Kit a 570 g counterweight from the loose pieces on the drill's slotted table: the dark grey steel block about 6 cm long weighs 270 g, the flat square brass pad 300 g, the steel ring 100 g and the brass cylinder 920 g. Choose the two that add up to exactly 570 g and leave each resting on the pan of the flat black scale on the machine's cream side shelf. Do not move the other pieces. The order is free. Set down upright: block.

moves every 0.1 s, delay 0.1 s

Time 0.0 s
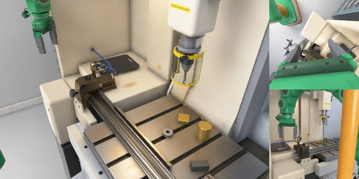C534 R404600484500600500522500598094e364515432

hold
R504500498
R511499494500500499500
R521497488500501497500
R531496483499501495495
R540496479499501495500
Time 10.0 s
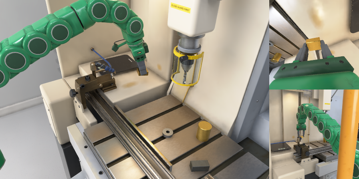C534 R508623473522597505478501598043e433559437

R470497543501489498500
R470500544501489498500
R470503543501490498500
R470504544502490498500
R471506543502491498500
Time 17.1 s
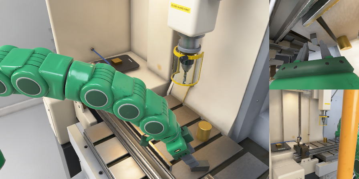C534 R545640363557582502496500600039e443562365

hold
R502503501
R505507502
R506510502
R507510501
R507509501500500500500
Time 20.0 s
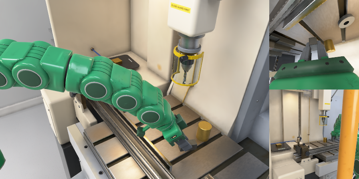C534 R542639379556582510482500598023e440559371

R479490553501482500500
R480492554501482499500
R481493554500482499500
R482492554500482500500
R483491555501482500500
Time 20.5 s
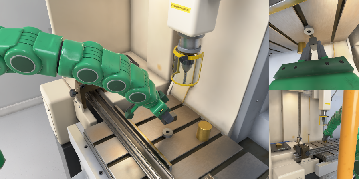C534 R530635408550582528451500587023e434554379

R485490556501483499500
R486490555501483499500
R486491555500482500500
R486491555500482500500
R487490556500482499500
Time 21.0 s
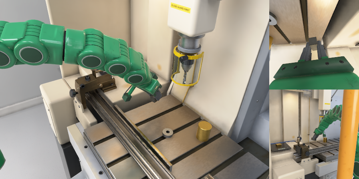C534 R522631438538582543425500567023e434554391

R486492556501482500500
R487493555501483500500
R488491554500483499500
R486492554500483500500e506517537
R487493554501483500500
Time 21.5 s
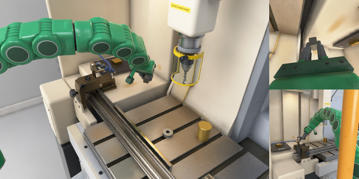C534 R514627468522582553408500539023e437558409

R486495553500484500500
R483497553500485500500
R481498552500485500500
R481501546500488500500
R479506541501491500500
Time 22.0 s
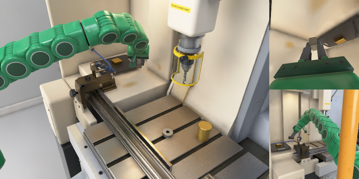C534 R506625497505583556400499509023e441570430

R480512531501494500500
R484514521500496500500
R488513512
R493510506
R497504502
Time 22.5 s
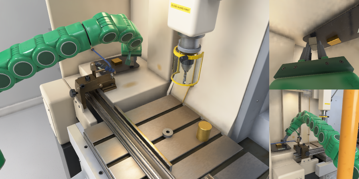C534 R496631513499583556400499498023e438573440

hold
hold
hold
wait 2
R500501500
R500504500
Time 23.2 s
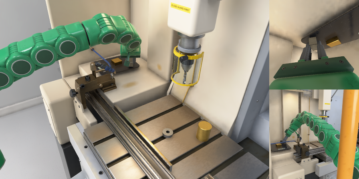C534 R495633513499583556400500499023e438573440

R500505500501500499500
R500505499
R500499500500500500500
hold
hold
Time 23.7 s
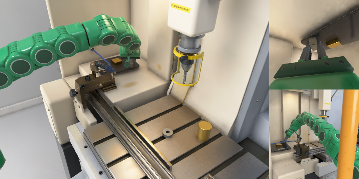C534 R495634513499582557400500498023e438572440

hold
hold
hold
R500500500500500500520
hold
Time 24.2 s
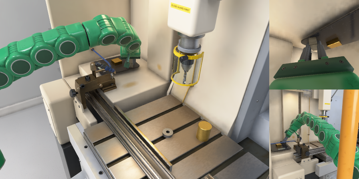C534 R495634513499582557400500499024e438573440

hold
hold
hold
R500495499
R500488497500500500508
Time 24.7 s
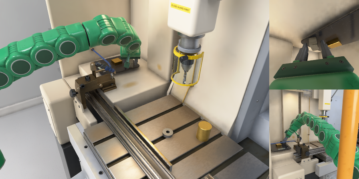C534 R495634513499582557400500498043e438573440

R500477494
R500467491500499500513
R499461485
R500458481
R498462480
